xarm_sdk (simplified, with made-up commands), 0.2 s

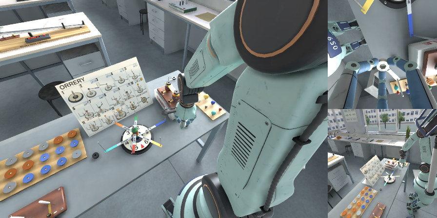R 285 -106 983, 0 -1 -100, 67 -75 1, 23, tips 0 -18 146, 17 10 146, -19 10 146. Base. Camera 34 168 1541, 52 -35 -78, -55 -84 0
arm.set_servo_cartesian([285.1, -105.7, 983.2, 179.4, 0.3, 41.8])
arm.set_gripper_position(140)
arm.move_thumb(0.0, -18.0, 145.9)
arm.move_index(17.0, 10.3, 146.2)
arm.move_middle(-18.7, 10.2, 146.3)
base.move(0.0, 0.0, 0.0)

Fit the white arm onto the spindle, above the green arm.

arm.set_servo_cartesian([301.7, -78.3, 1011.2, 180.4, 0.4, 64.8])
arm.set_gripper_position(53)
arm.move_thumb(0.0, -0.4, 136.7)
arm.move_index(-7.5, -1.6, 131.2)
arm.move_middle(6.0, -3.3, 131.9)
